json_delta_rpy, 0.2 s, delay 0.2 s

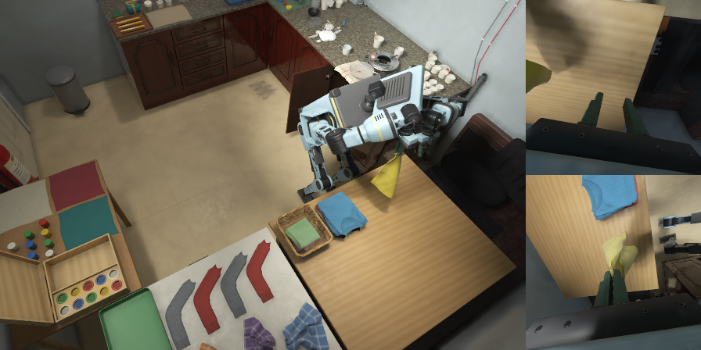R 487 -102 1174, 17 0 -99, -99 1 -17, 4. L 463 170 990, 34 -2 -94, 8 100 1, 36. Base. Camera 1040 -1101 2361, -49 27 -83, 45 89 3

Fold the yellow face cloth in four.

{"right": {"grip": 0.00}}
